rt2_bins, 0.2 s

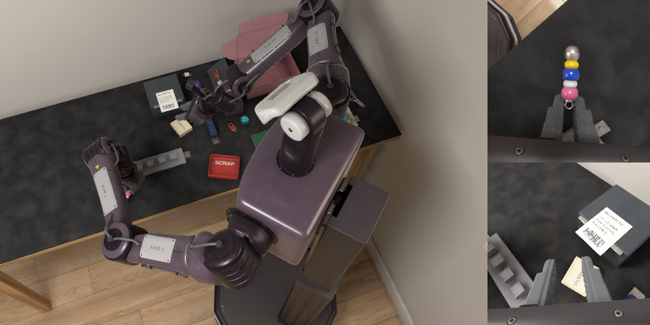R 516 -197 138, 69 14 -71, 21 -98 0, 30. L 539 82 45, 3 1 -100, 99 12 3, 10. Base. Camera -70 465 1521, 21 -39 -90, -87 -50 2

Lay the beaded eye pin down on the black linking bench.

0 128 128 128 128 128 128 186 129 130 124 135 135 147 255 128 128 128
